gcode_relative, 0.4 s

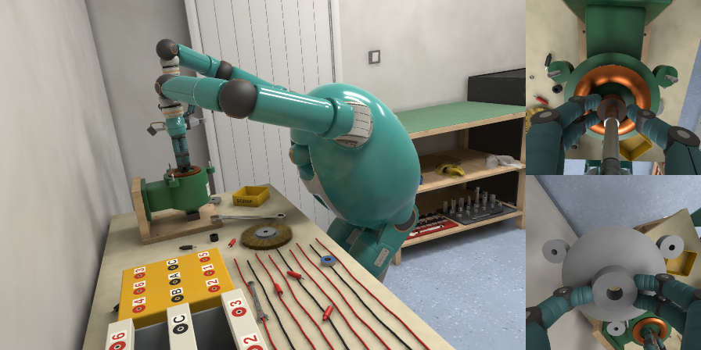R 513 -239 1108, 0 -1 -100, -88 48 0, 38, tips 0 -28 130, 12 28 131, -12 27 131. L 538 7 998, -1 0 -100, 1 -100 0, 28, tips 0 23 146, 12 -22 147, -12 -22 147. Base. Camera 578 1176 1282, -23 -93 -29, -96 27 -12

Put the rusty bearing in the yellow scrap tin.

T1 G91 G1 X0.0 Y0.0 Z0.0 A0.0 B0.0 C0.0 S23.6
T2 G91 G1 X0.4 Y0.6 Z2.1 A0.0 B0.0 C0.0 S9.0
T2 M100 (thumb) 0.0 -34.2 -20.2
T2 M100 (index) 0.0 28.0 -13.5
T2 M100 (middle) 0.0 27.0 -13.5
